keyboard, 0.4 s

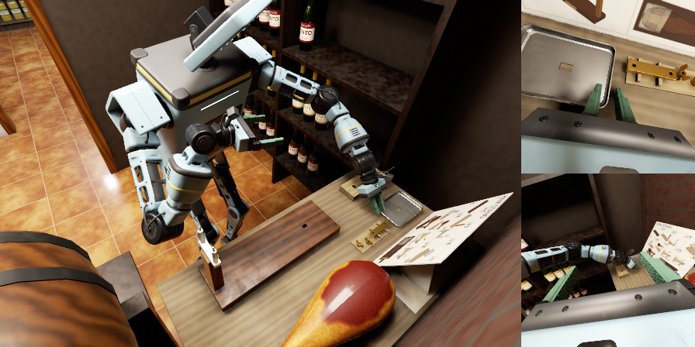R 31 502 695, 90 16 42, 42 3 -91, 110. L 493 923 728, 36 75 -56, -83 -2 -55, 24. Base. Camera 942, 1 70 71, 100 -1 0

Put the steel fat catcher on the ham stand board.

L> d1 f1 x24
